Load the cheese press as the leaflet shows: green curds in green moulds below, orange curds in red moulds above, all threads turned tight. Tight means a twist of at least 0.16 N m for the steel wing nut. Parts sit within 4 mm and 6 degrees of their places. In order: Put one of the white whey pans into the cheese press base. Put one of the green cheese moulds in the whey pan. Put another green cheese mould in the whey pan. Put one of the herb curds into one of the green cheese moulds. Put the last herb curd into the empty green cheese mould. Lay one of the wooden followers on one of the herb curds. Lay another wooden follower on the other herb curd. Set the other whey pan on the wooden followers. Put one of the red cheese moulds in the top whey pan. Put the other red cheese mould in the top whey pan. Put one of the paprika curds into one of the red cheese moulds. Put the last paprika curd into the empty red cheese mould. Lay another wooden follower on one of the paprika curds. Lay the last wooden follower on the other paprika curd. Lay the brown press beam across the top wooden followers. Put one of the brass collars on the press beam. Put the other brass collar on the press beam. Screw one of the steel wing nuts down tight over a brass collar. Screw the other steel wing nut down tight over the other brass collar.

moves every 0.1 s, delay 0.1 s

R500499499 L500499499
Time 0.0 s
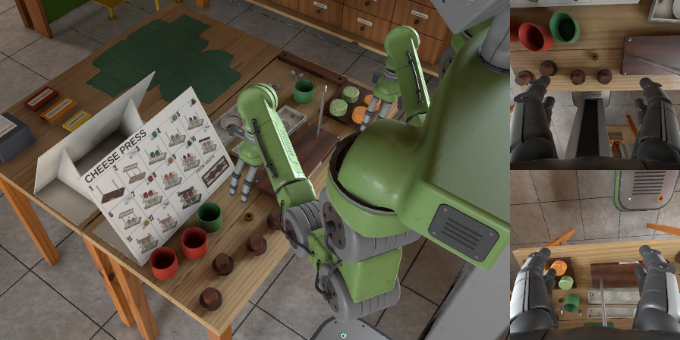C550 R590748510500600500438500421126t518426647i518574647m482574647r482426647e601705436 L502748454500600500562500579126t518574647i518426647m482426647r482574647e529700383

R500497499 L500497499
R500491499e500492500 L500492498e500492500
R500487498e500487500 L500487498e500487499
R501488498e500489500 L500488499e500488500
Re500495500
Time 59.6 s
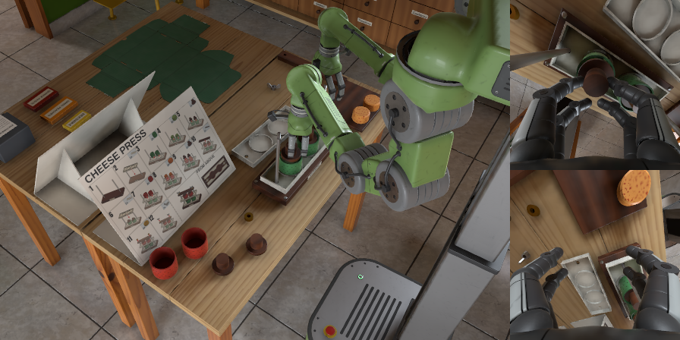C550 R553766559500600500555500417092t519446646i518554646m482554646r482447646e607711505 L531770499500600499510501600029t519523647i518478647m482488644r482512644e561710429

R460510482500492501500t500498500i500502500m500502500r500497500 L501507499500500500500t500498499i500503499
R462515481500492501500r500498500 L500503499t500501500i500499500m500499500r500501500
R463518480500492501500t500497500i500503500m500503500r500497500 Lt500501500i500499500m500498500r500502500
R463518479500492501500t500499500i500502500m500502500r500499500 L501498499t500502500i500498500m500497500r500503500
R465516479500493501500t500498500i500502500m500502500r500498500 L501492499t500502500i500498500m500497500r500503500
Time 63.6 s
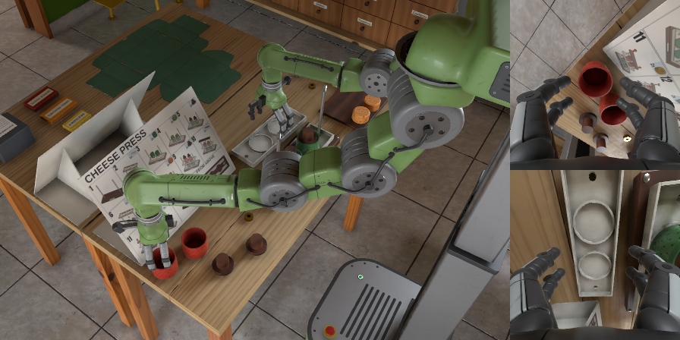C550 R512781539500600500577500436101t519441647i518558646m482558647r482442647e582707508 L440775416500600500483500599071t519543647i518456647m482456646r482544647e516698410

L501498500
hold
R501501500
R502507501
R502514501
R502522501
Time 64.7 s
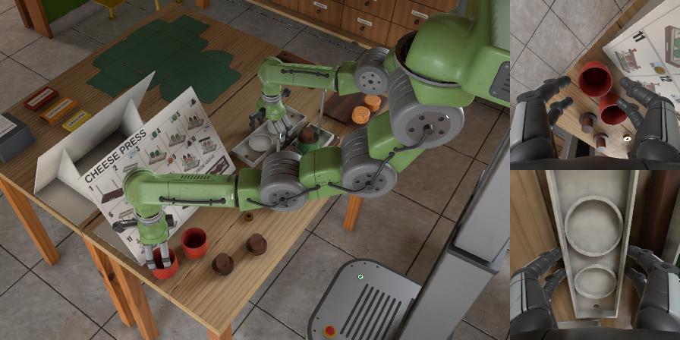C550 R512795540500600500577500436090t519447646i518553646m482553646r482446646e579707509 L440775416500600500483500599071t519543647i518456647m482456646r482544647e516698410

R502500500t500502500i500499500m500495500r500506500
Ri500493501m500493501r500508501
Rt500512501i500479500m500480500r500522500
R502499500t500522499i500465496m500466496r500535496
R501493500t500525499i500462495m500463495r500539495
R501485500
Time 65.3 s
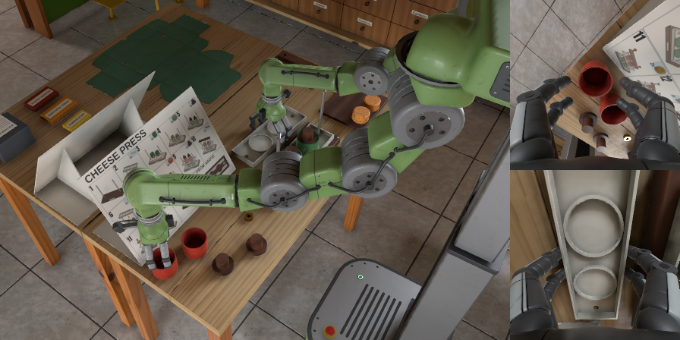C550 R512795539500600500577500436086t519448647i518550647m482550647r482448647e579707509 L440775416500600500483500599071t519543647i518456647m482456646r482544647e516698410

R501471500t500524498
R503459499
R503448497t500523498i500464495m500465495r500538495
R504441496t500522498i500465495m500466495r500536495
R505439494t500521499i500466496m500467496r500535496
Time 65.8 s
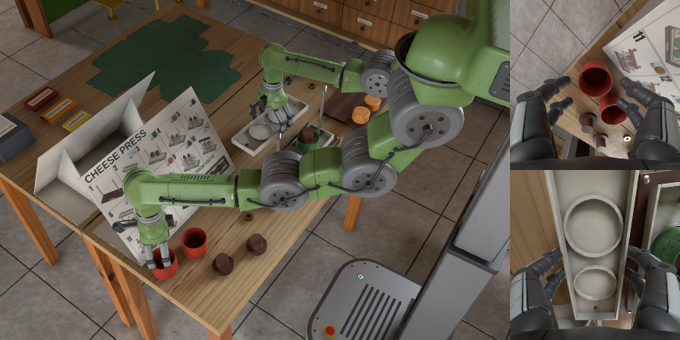C550 R513776539499600501577501436086t519448647i518550647m482550647r482448647e585706506 L440775416500600500483500599071t519543647i518456647m482456646r482544647e516698410

R507439491499499499500t500520499i500468496m500468496r500534496e502489497
R511441486499498499500m500469497r500533497
R514443482t500519499i500469497m500470497r500532497
R518448476500498499500i500470497
R522452471500497499500
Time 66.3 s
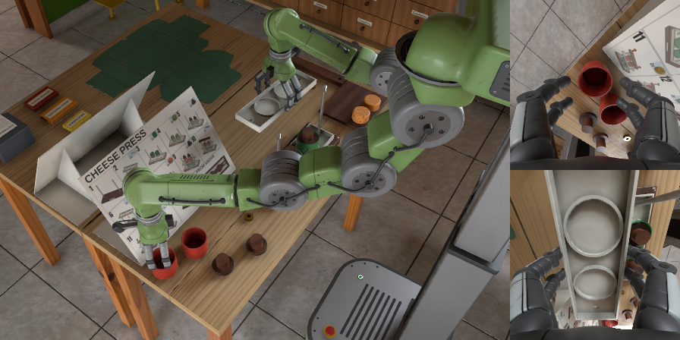C550 R517748533499600500578501437086t519448647i518550647m482550647r482448647e588701504 L440775416500600500483500599071t519543647i518456647m482456646r482544647e516697410

R525459466499497499500
R527467464499497499500
R525484466e526480485 Le499500501
R521499471499498498500
R515509481
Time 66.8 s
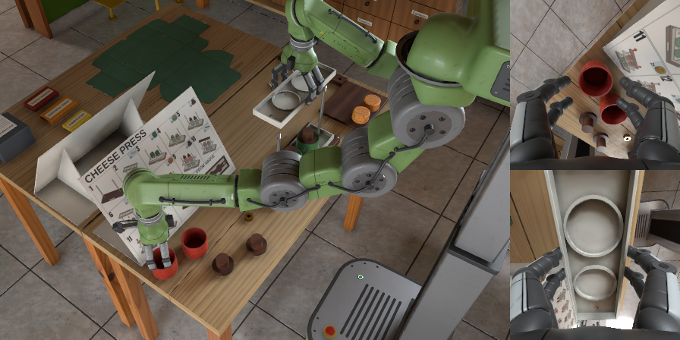C550 R531729514499600501581502441086t519448647i518550647m482550647r482448647e603691494 L440775416500600500483500599071t519543647i518456647m482456646r482544647e516697410

R508511490
R504507496
R502502499
hold
hold
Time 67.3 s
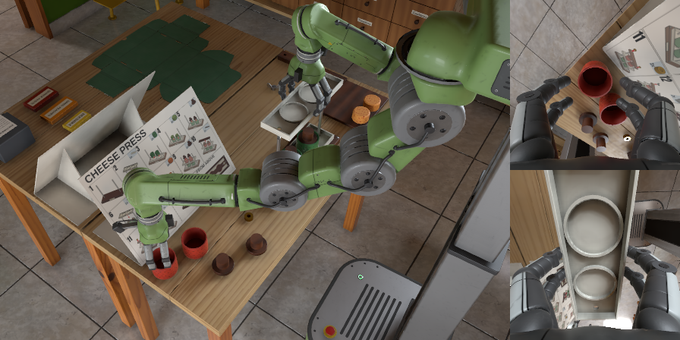C550 R533733510500600501581500442086t519448647i518550647m482550647r482448647e606693493 L440775416500600500483500599071t519543647i518456647m482456646r482544647e516697410

hold
hold
R501504500
R501509500501500500500
R501510500
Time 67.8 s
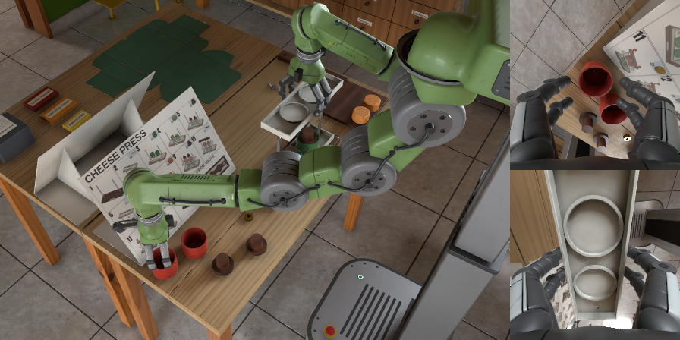C550 R533734510501600500581500442086t519448647i518550647m482550647r482448647e606694493 L440775416500600500483500599071t519543647i518456647m482456646r482544647e516698410

R501507500
R502504500
hold
hold
hold
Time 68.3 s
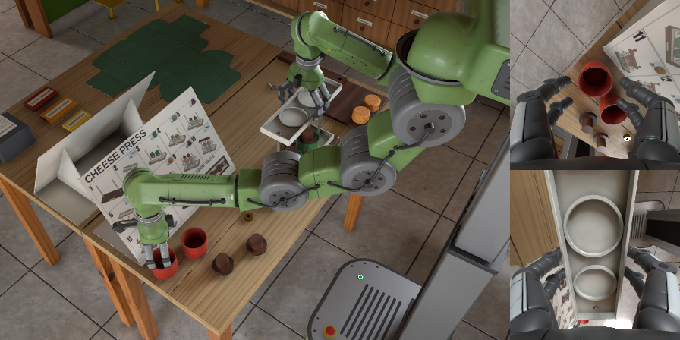C550 R533737510501600501581500442086t519448647i518550647m482550647r482448647e606696493 L440775416500600500483500599071t519543647i518456647m482456646r482544647e516698410

R501504500
R501509500
R502511500
R502509500
R502506500
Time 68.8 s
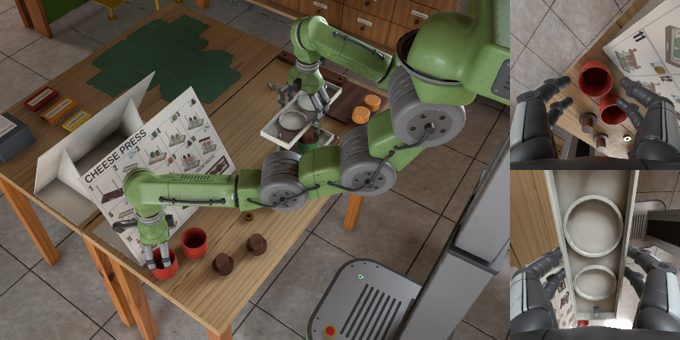C550 R533742509501600501581500442086t519448647i518550647m482550647r482448647e606698493 L440775416500600500483500599071t519543647i518456647m482456646r482544647e516697410

hold
hold
hold
R501505500 L501506500
R501513500 L501515501
R501525500 L501521501
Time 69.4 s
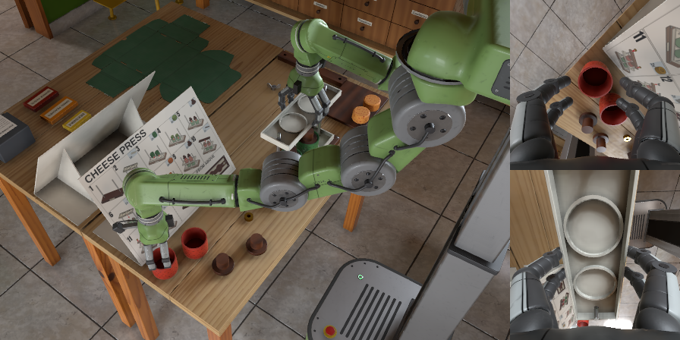C550 R533744509501600501581500442086t519448647i518550647m482550647r482448647e607700493 L440777416500600500483500599071t519543647i518456647m482456646r482544647e515698410

R502534501 L502524500t500497500i500503500m500503500r500497500
R501536501 L502521500t500491500i500508500m500509500r500492500
R501534500 L502516500t500499500i500502500m500502500r500498500
R502527500 L501508500t500493499i500511499m500511499r500489499
R502519500 L501502500t500498500i500502500m500502500r500498500
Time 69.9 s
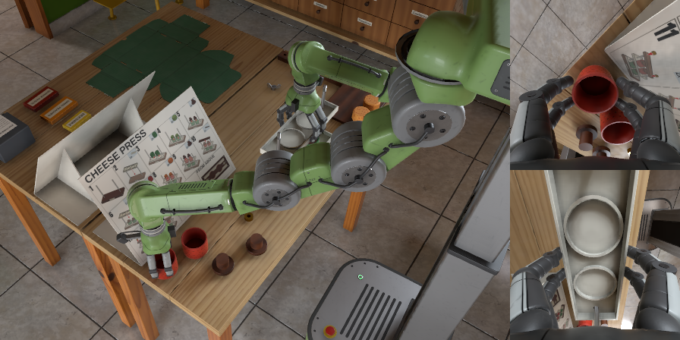C550 R533760510501600501581500442086t519448647i518550647m482550647r482448647e608706492 L440788416500600500483500599061t519538647i518461647m482462646r482539647e512697410

R502513500 Lt500495500i500505500m500505500r500495500
R502510500500500500500t500514500i500478499m500478499r500524499 L502499500t500499500m500502500r500497500
R502506500t500505500i500492500m500492500r500508500 Lt500490498i500517497m500516497r500483497
R501502500t500499500i500501500m500501500r500499500 L502498501t500481496i500529492m500529493r500471493
R501500500t500499500i500501500m500501500r500499500 L502492501t500476494i500535488m500535489r500464489
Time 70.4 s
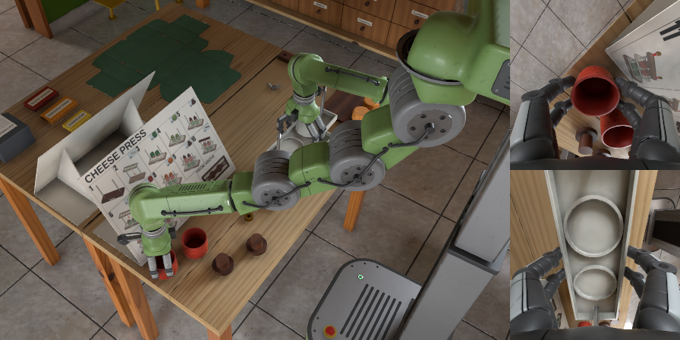C550 R533768510501600501581500442087t519448647i518551647m482551647r482448647e608708492 L440788416500600500483500599055t519535646i518464647m482464646r482537647e512697410

R501499500t500498500i500502500m500502500r500498500 L502483501
R502493501t500498500i500502500m500502500r500498500 L505468506t499478494i500532489m500532490r500466489
R502486501t500494500i500505500m500505500r500495500 L510456513t499480495i500531491m500530491r500468491
R500477503t500494500i500507500m500507500r500493500 L518452524t499481495i500529491m500529492r500470491
R498472509500501500500t500499500i500502500m500502500r500499500 L525455535500501499500t499482495i500528492m500528492r500471492
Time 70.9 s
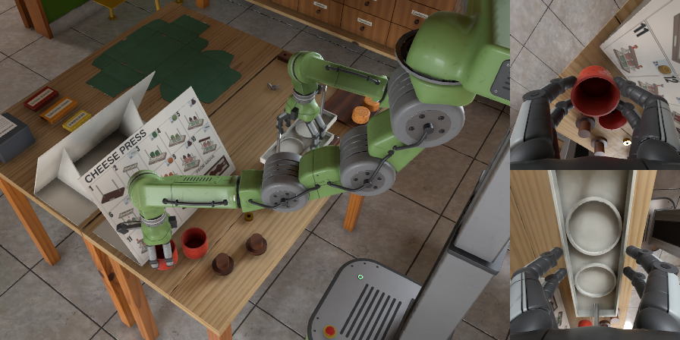C550 R533764510501600501581500442097t519443647i518555647m482555647r482443647e608707492 L443774420499600500483499599052t519534646i518466646m482466646r482535646e521700412

R492471524500503500500t500501500i500501500m500501500r500501500 L530462544m500527492
R488474540500505500500t500505500i500497500m500497500r500503500 L532468549500501499500i500527492
R487481552500507500500t500505500m500497501r500503501 L534474551
R491488559500509500500t500510500i500488501m500488501r500511501 L535478553500501499500
R502497560500510501500t500503500i500496500m500496500r500505500 L536482553
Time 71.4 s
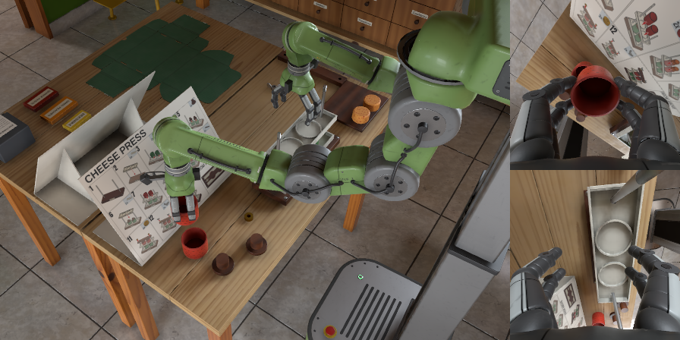C550 R528751528501600501576500435094t519446647i518556647m482555647r482444647e597701501 L459756444499600500485500599052t519534646i518466646m482466646r482535646e533700420

R514505559500511501500i500496500m500497500e494504522 L537483553500501499500
R529510552501511501500t500499499i500498499m500498499r500503499 L538485553
R541511545501511500500t500503500i500496500m500496500r500504500 L539486553500501499500
R551510534501510500500t500503500i500496500r500505500 L540487552
R557509526501509500500t500506500i500495500m500495500r500505500 L541488551501501499500
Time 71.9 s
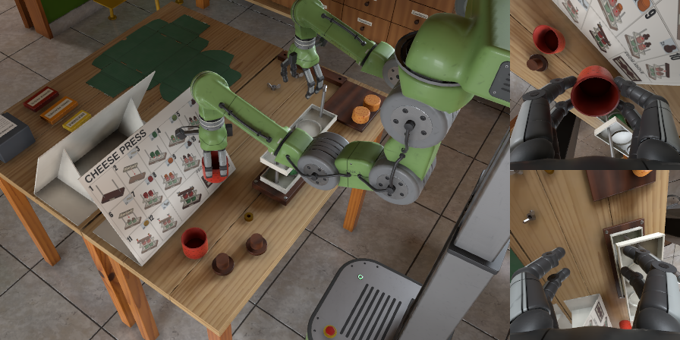C550 R538754555500600499563499423083t519449646i518549647m482549647r482451647e599703508 L476749470499600500486500599052t519534646i518466646m482466646r482535646e540700427

R560508519501507500500t500504500i500495500m500496500r500505500 L542488549501501499500
R561509515501506500500t500505500i500495500m500496500r500505500 L544489547
R561512513500506500500t500509500i500495500m500495500r500505500e515507492 L546491544e513487518
R560514513500507499500i500495500r500505500e521510489 L549493542
R559517513501507499500t500504500i500495500m500495500r500505500 L552496539
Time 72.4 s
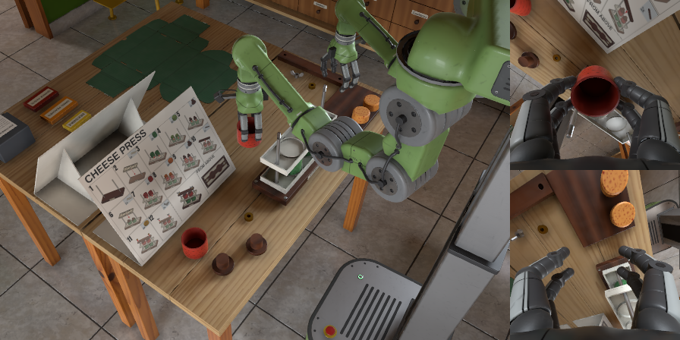C550 R569760566499600499552500415069t519457647i518542647m482543647r482458647e614708504 L499743496500600500487500599052t519534646i518466646m482466646r482535646e546697437

R557522512501506499500t500501500i500498500m500498500r500502500 L554500534500499500500
R550523512500505499500t500507499i500489499m500489499r500511499 L556503530501498500500
R541525509500504499500t500501500i500499500m500498500r500502500 L557509526501498499500
R525521505501503499500t500505499i500493499m500493499r500507499 L551516521501498499500
R512515502t500497500i500503500m500503500r500496500 L542520516
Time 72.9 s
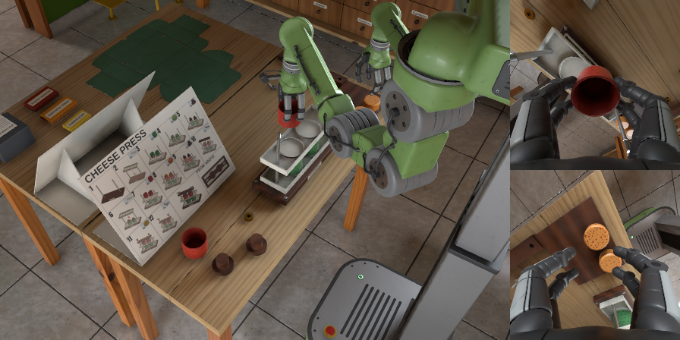C550 R597771573499600499543499410052t519466646i518533646m482534646r482467646e620713500 L528745515499600500485500599052t519534646i518466646m482466646r482535646e556698444

R504508499i500503500r500497500 L527519509501499499500
Rt500497501 L513515503
R499500498 L503508499
L501503498
hold
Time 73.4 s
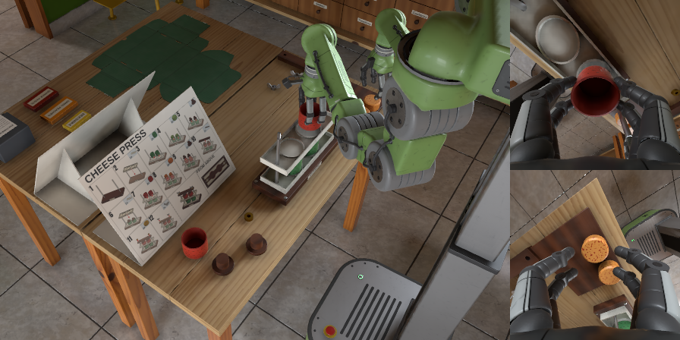C550 R600776574500600500542500409058t519463647i518537646m482537646r482464646e621714499 L540753520500600500484500599052t519534646i518466646m482466646r482535646e560702446

hold
hold
hold
hold
R500499498 L499500497
hold
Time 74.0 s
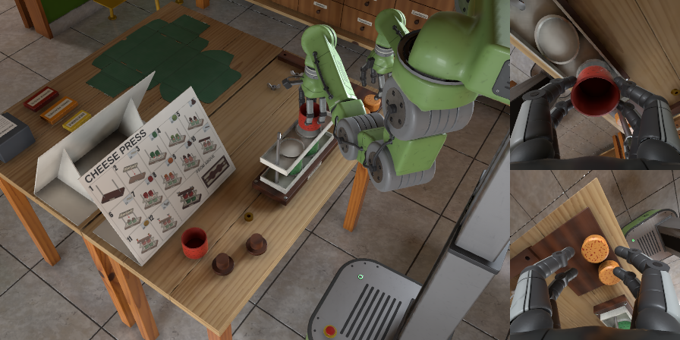C550 R600776574500600500542500409058t519463647i518537646m482537646r482464646e621714499 L541754520500600500484500599052t519534646i518466646m482466646r482535646e561702446

R500499498 L499499498
hold
R500499499
hold
L500505498
L500510498
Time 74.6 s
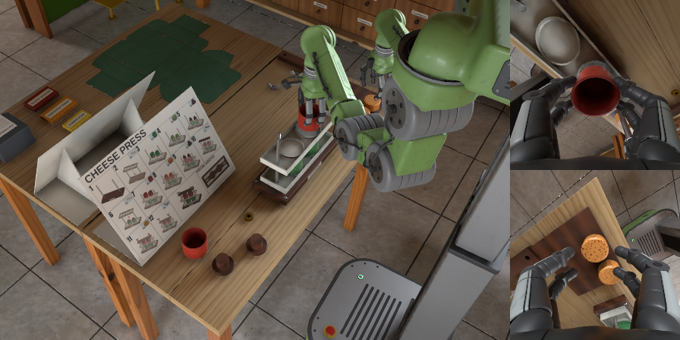C550 R600776574500600500542500409058t519463647i518537646m482537646r482464646e621714499 L540754519500600500484500599052t519534646i518466646m482466646r482535646e560702445

L500513498
L500512499501500500500t499485497i501522495m501522495r501476494
L501508498t500494499i500509499m500509499r500491499
L500503498t500501500i500499500m500499500r500501500
Lt500501500i500499500m500499500r500501500
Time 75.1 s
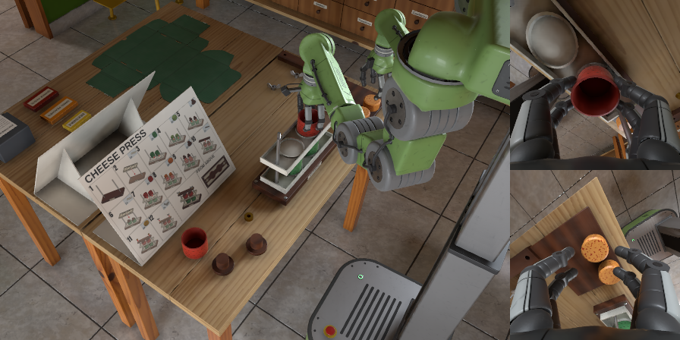C550 R600776574500600500542500409058t519463647i518537646m482537646r482464646e621714499 L540759519500600501484499599053t519534646i518466647m482466646r482536647e561704445

L500499499t500502500i500499500m500499500r500501500
L501493499t500502500i500498500m500498500r500502500
L500484498t500505500i500495500m500495500r500505500
L498471497t499511500i500489500m500489500r500510500
L496461494t499509500i500491500m500491500r500508500
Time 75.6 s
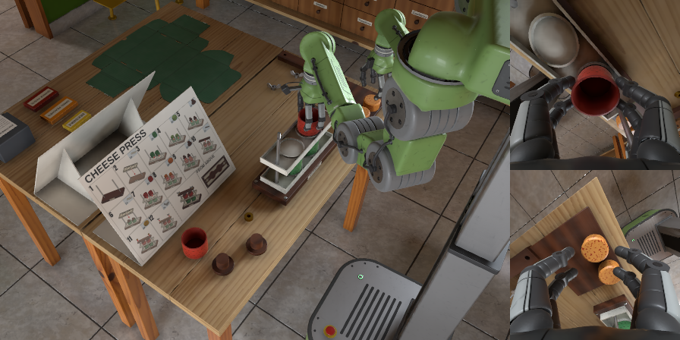C550 R600776574500600500542500409058t519463647i518537646m482537646r482464646e621714499 L540755519500600501484499599062t519539646i518461647m482461646r482540647e560703445

L486457483t499505500i500494500m500494500r500504500
L474459469499499500500i500499500m500499500
L465466459t500499500r500499500
Re500501501 L460474454499499500500e492481475
L457482452
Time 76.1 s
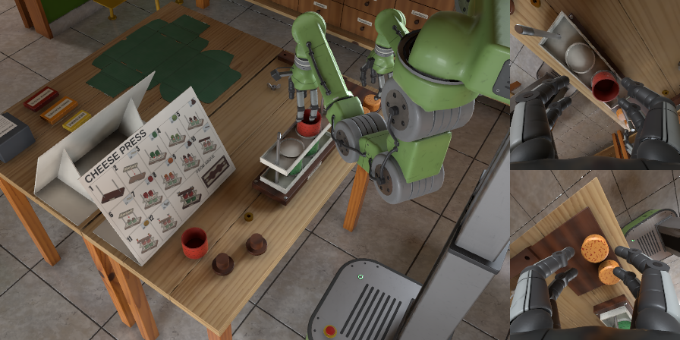C550 R600776574500600500542500409058t519463647i518537646m482537646r482464646e621714499 L528735506500600502483498598076t518546646i518454647m482454647r482546647e557695435

L456488451i500501500m500501500r500499500
L455495450
L455500450t500499500r500499500
L455505450
L455509450
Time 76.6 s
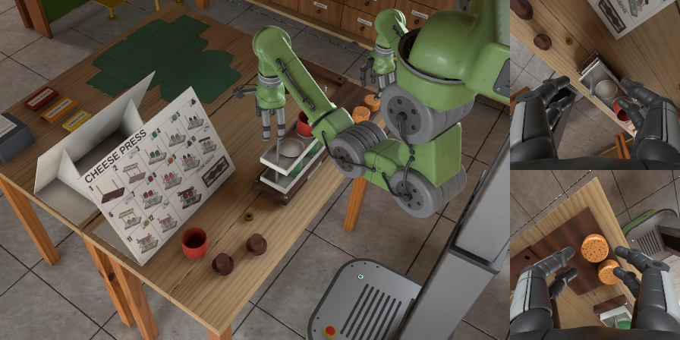C550 R600776574500600500542500409058t519463647i518537646m482537646r482464646e621714499 L507731483500600502482498598074t519545646i518455647m482455647r482545647e554692426

L456513451
L456517451t500499500i500501500m500501500r500499500
L456520451499501501500t500496500i500506500m500506500r500494500
L457523452t500499500i500501500m500501500r500499500
L458527454
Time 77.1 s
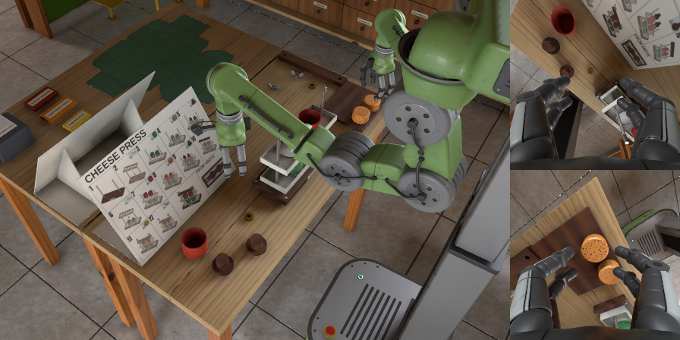C550 R600776574500600500542500409058t519463647i518537646m482537646r482464646e621714499 L481740455501600501483499599069t519543646i518457647m482457647r482543647e546694418

L460530456
L464537459
L469544465
L477549474
L486549483
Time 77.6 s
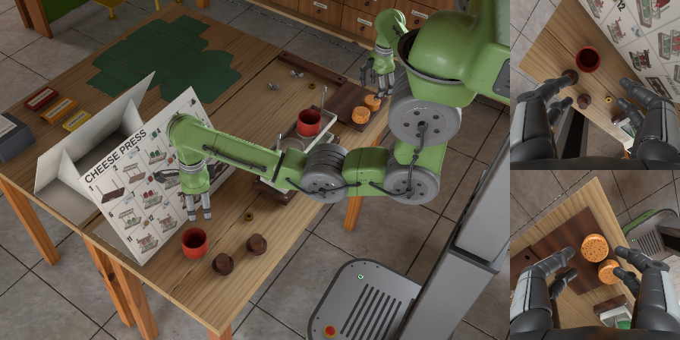C550 R599775573500600500542500409058t519463647i518537646m482537646r482464646e621714499 L462760435501600501483500599071t519543646i518456647m482456647r482544647e535700414

L494538491
L498524496
L500512499
hold
hold
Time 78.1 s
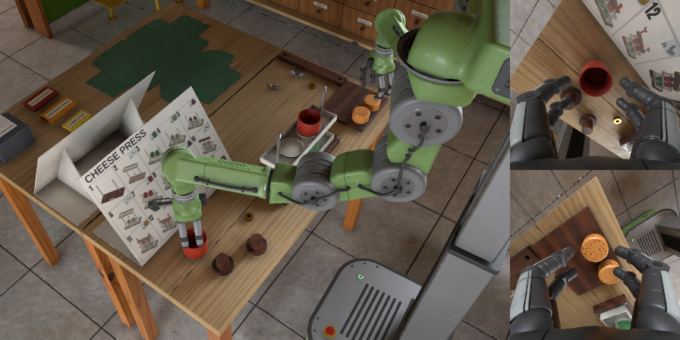C550 R599775573500600500542500409058t519463647i518537646m482537646r482464646e621714499 L459775432501600500483500599071t519543646i518456647m482456647r482544647e534703414

L501500499
hold
hold
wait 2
L501499500
L502499500
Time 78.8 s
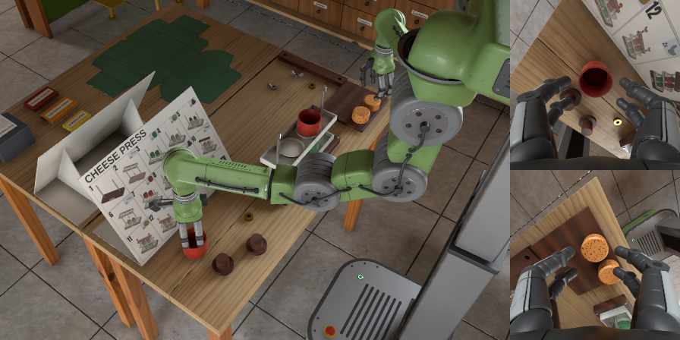C550 R599776573500600500542500409058t519463647i518537646m482537646r482464646e621714499 L459775432500600501483499599071t519543646i518456647m482456647r482544647e534703414

hold
hold
L500499500
hold
L501500500500497500500
L501502499500491500500
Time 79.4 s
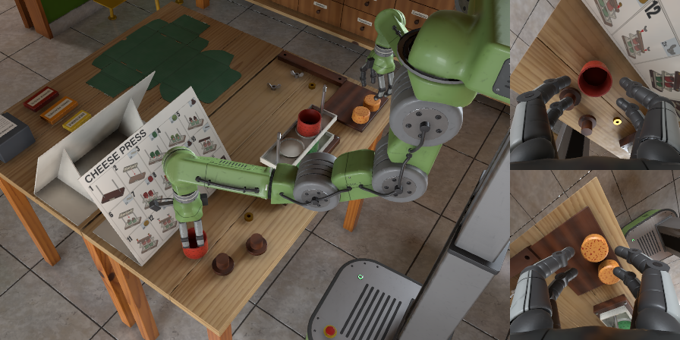C550 R599776573500600500542500409058t519463647i518537646m482537646r482464646e621714499 L459775432500600500483500598071t519543646i518456647m482456647r482544647e534703414

L501507499500486500500
L501514500500482500500
L501519500500485500500
L500522500500492500500
L501522499t500495500i500505500m500505500r500495500
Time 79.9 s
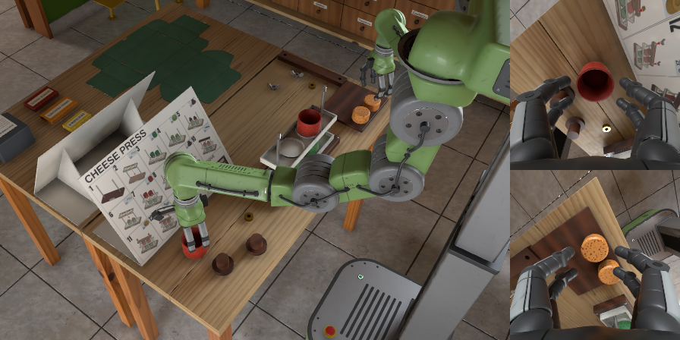C550 R599775573500600500542500409058t519463647i518537646m482537646r482464646e621714499 L459781432501600500459500591071t519543646i518456647m482456647r482544647e533705414

L501517500t500489500i500511500m500511500r500489500
L501510500t500497500i500505500m500505500r500495500
L501505499500500501500t500490499i500515498m500516498r500485498
Lt500482496i500526493m500527493r500474493
Lt500475493i500534489m500535489r500465489
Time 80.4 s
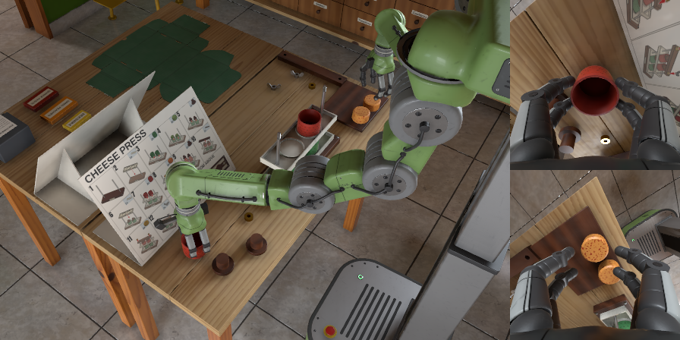C550 R599775573500600500542500409058t519463647i518537646m482537646r482464646e621714499 L459788432500600500458500591055t519536646i518465646m482464646r482536647e532706415

L501500500i500532490m500533490
hold
L501497500t499478494r500468490
L501491500t499479494i500531490
L504482505i500530491m500532491
L509472515500499500500
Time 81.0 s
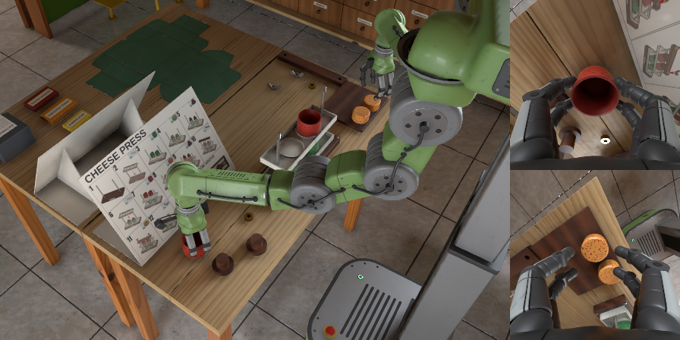C550 R599776573500600500542500409058t519463647i518537646m482537646r482464646e621714499 L460786432500600500458500591052t519534646i518466646m482465646r482535646e534706415

L516467527
L522466538500498500500
L526469545
L528472548500498499500
L528474549500497499500
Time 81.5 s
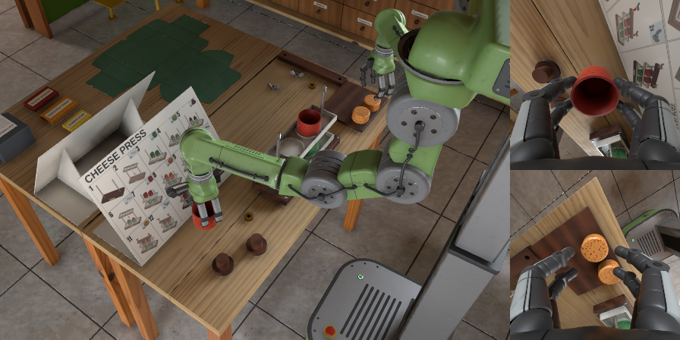C550 R600776573500600500542500409058t519463647i518537646m482537646r482464646e621714499 L470770450499600500456500590052t519534646i518466646m482465646r482534646e541705420

R500499499 L529474550500497499500
L529474550501497499500
L530475549501497499500
L531475548
L531475548500498500500
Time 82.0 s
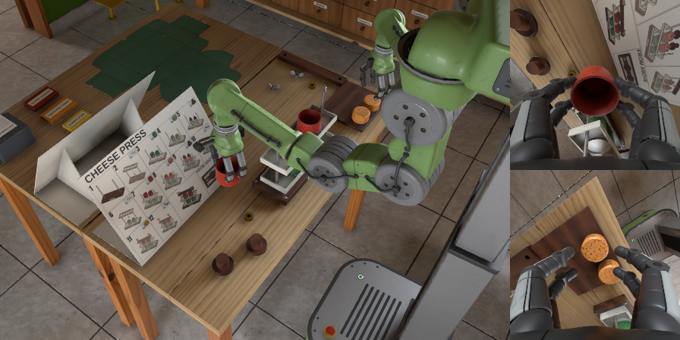C550 R599775573500600500542500409058t519463647i518537646m482537646r482464646e621714499 L485756477499600500451500587052t519534646i518466646m482465646r482534646e545701429

L532476548500497499500
L534477547
L537480543501499499500
L540484537
L542490526501501500500
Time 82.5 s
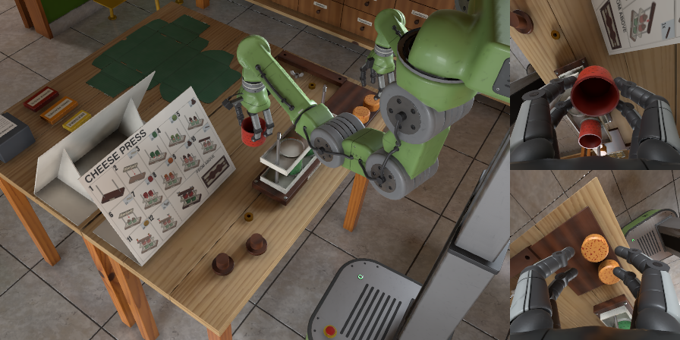C550 R599776574500600500542500409058t519463647i518537646m482537646r482464646e621714499 L503745502500600500449500586052t519534646i518466646m482465646r482534646e548696441

L543499509501504500500
L541510493500506500500
L535519482500507499500
L526522480500506499500
L515519486500504499500
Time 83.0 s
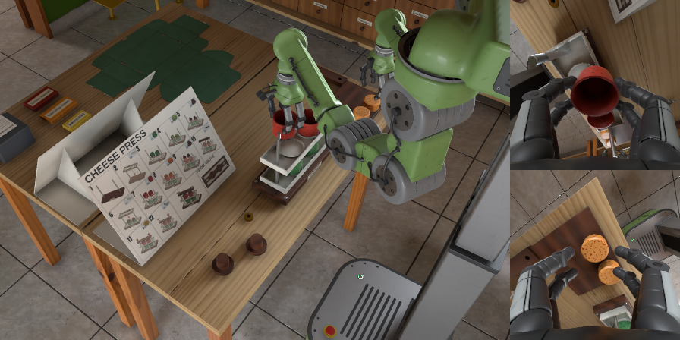C550 R600775573500600500542500409058t519463647i518537646m482537646r482464646e621714499 L524749502499600500456500590052t519534646i518466646m482465646r482534646e558702433

L506512494
L502506498
hold
hold
hold
